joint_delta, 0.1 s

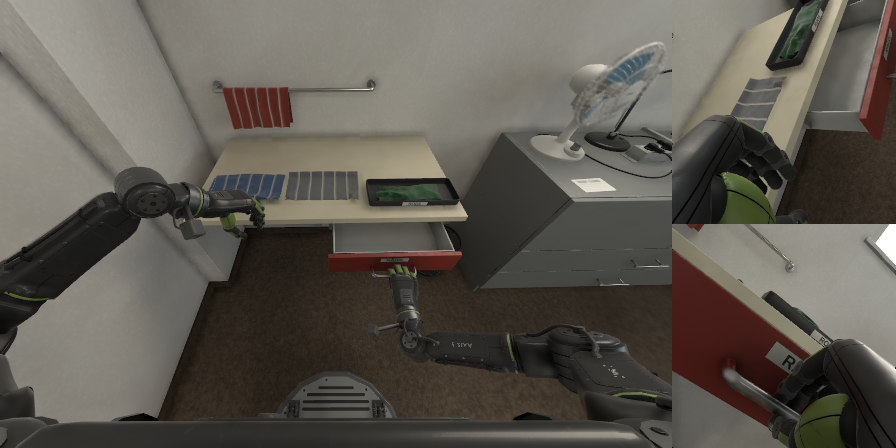R joints 31 42 -97 95 -58 -74 124, 451 -182 690, 71 -1 -70, 70 -1 71, 4, tips 15 44 123, 20 62 125, 4 64 125, -13 66 122, -28 60 109. L joints 44 62 -39 119 74 -64 1, 453 208 938, 7 -6 -100, -70 70 -9, 26, tips 15 -26 124, 21 -67 125, 4 -67 125, -12 -67 122, -28 -70 109. Torso joints 392. Base. Head 0 49. Camera 102 0 1358, 66 0 -75, 0 -100 0

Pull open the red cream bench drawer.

R493502498511494492499496t504526487i500481493m500491496r501494498l501499500 L500501500501500501500499t500500500r500500500l500500500 B500500500
